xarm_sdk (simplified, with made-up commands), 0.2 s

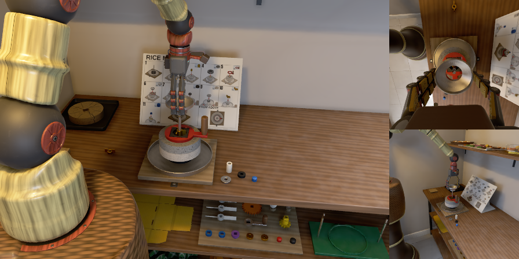R 591 -299 242, -1 1 -100, 98 -22 -1, 95. Base. Camera -502 -225 840, 84 -10 -54, -11 -99 1
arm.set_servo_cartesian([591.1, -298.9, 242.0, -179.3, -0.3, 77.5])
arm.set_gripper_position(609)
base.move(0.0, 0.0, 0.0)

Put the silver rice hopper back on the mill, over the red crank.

arm.set_servo_cartesian([592.2, -297.4, 196.9, -179.8, 0.1, 77.5])
arm.set_gripper_position(549)
base.move(0.0, -0.1, 0.0)
